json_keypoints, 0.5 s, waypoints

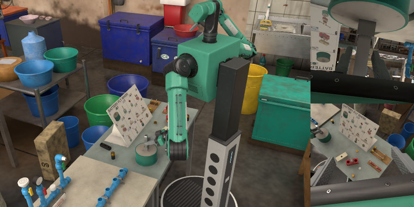R 385 -340 667, 37 67 -64, 91 -39 13, 110. L 243 290 146, 76 44 -47, -50 87 0, 38. Base. Camera -775 1314 1277, 59 -63 -51, -73 -68 0
{"right": {"points": [340.4, -420.9, 744.2, 325.7, -315.4, 659.0, 444.5, -365.5, 675.4]}, "left": {"points": [151.2, 237.2, 202.7, 228.6, 314.9, 146.0, 257.3, 264.6, 145.8]}, "base": [0.0, 0.0, 0.000]}

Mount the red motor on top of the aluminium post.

{"right": {"points": [339.8, -420.9, 744.3, 325.0, -315.4, 659.0, 443.8, -365.5, 675.6]}, "left": {"points": [123.6, 194.8, 232.1, 205.3, 267.0, 174.2, 230.8, 215.0, 174.1]}, "base": [0.1, -0.1, 0.000]}
